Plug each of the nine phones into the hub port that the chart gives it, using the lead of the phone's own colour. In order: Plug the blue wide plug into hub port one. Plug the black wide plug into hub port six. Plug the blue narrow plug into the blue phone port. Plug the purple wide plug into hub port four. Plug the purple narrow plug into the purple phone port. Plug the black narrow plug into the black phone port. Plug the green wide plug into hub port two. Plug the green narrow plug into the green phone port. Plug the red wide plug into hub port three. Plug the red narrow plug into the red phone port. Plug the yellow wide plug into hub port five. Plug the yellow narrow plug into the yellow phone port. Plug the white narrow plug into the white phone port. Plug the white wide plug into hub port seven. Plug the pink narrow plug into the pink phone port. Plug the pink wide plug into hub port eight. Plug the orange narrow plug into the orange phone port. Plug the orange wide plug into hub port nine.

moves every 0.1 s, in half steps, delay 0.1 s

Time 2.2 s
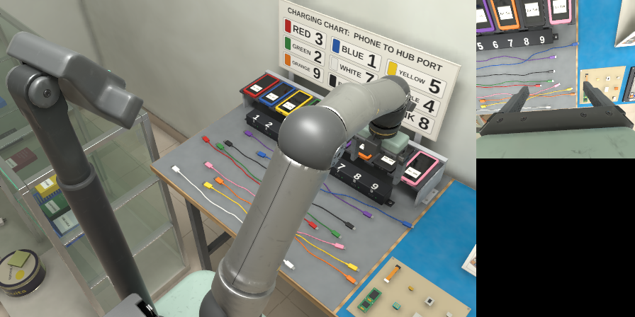C545 R572705439500600500569500428110e521613372

hold
B500503500
B500512500
B500524500
B500535500
B500544500
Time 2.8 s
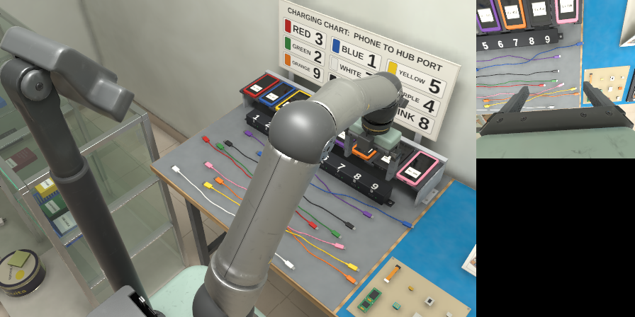C545 R567705444500600500569500428110e518613375

B499552500
B499558500
B500563499
B500564499
B500563500
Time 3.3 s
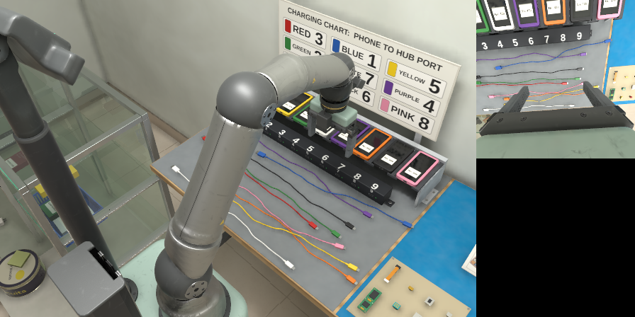C545 R546705466500600500569500428110e497613397

B500560500
B499556500
B499549500
B500541500
B500531500
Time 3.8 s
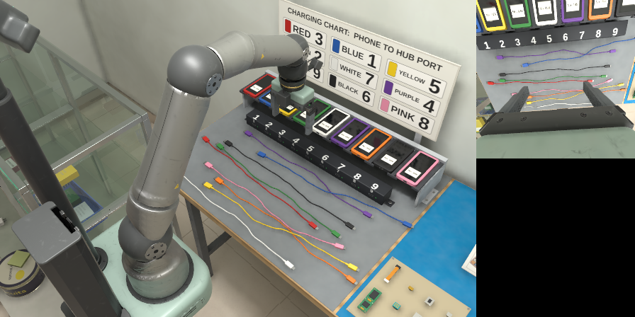C545 R524705489500600500569500428110e475613420

B500519500
B500508500
hold
hold
hold
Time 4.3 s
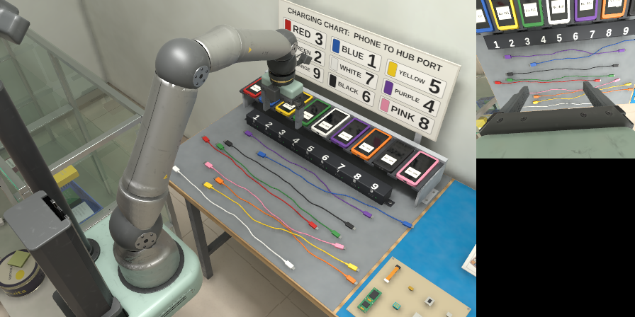C545 R519705494500600500569500428110e468613427

hold
E499500
E485498
E462494
E441491
E439490
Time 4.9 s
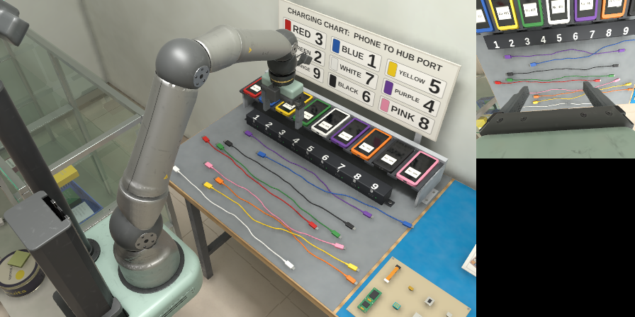C545 R519705494500600500569500428110e468613426

E457493
hold
hold
hold
hold
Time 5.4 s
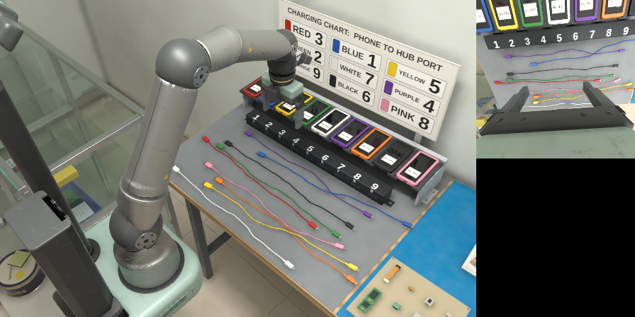C545 R519705494500600500569500428110e468613426

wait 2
R493510510500490500460
R485518519501476498460
R483524525501462498460
R482528524501452498460
R482532524503448500472
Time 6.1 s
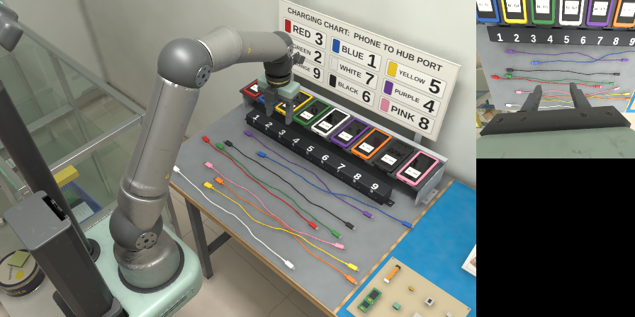C545 R517708497501600501580500440053e469614428

R480532525503446500500
R482536527503446500500
R481540528503446500500
R479542527504446498500
R479544527503446500500
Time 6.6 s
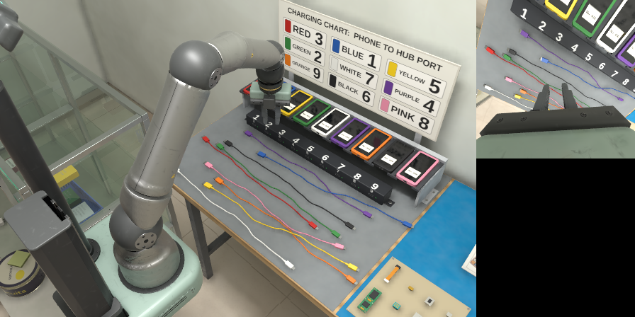C545 R511718504500600503599500488025e474618431

R480546525503446500500
R482546527504446501500
R482546524503446502500
R482548524503448502500
R483550522503448500500
